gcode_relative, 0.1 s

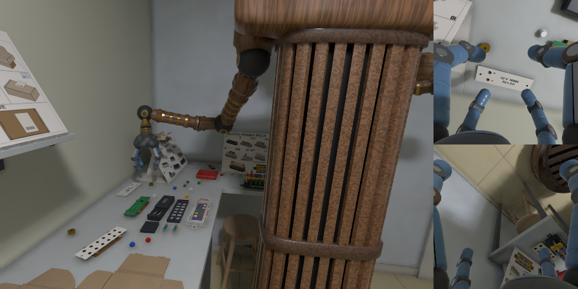R 428 -349 287, 0 0 -100, 0 100 0, 195, tips 0 -110 179, 109 0 179, 0 109 179, -109 0 179. L 319 755 142, -1 -2 -100, -53 -85 2, 92, tips 0 58 179, 54 0 178, 0 -54 179, -54 0 178. Base. Camera -856 294 553, 97 7 -23, 9 -100 4

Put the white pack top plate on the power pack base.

T1 G91 G1 X0.0 Y0.3 Z0.1
T2 G91 G1 X-5.2 Y20.3 Z-9.8 A0.0 B0.1 C-3.8 S95.1
T2 M100 (index) 1.6 0.0 0.8
T2 M100 (middle) 0.0 -3.0 0.8
T2 M100 (ring) -2.8 0.0 0.8
